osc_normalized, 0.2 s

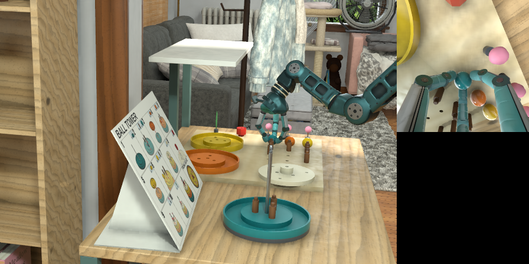R 544 -209 38, 0 0 -100, -91 -42 0, 31, tips 0 -23 153, 21 12 152, -20 12 152. Base. Camera 431 1729 585, 18 -95 -27, -98 -20 3

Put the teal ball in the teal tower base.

[-0.002, 0.001, 0.075, 0.000, 0.000, 0.000, 0.78, 0.000, 0.000, 0.000, 0.000, 0.000, 0.000, 0.000, 0.000, 0.000, 0.000, 0.000, 0.000]
